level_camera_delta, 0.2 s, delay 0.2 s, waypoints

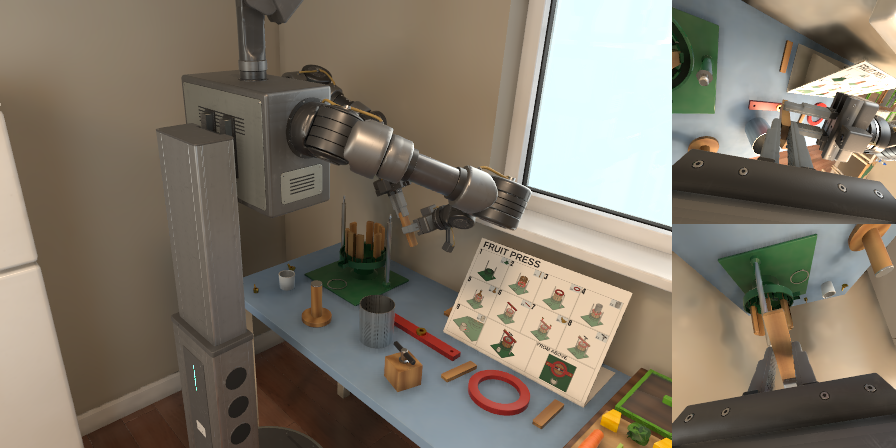R 230 632 1440, -58 52 63, -74 0 -68, 23. L 207 593 1464, 35 86 -38, 58 -51 -63, 11. Base. Camera 1667, 0 40 92, 100 -1 0

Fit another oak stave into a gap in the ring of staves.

R500501499499500500523 L500500500500501500489 B500500499
